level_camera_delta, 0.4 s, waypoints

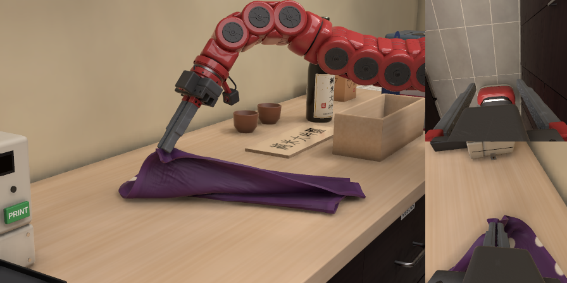R -80 302 1193, -48 79 -38, -61 0 79, 3. L 413 372 836, 0 100 0, -84 0 54, 80. Camera 407, 0 24 97, 100 -1 0

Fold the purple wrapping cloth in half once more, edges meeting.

R490496592503527496498 L500500500500500500500
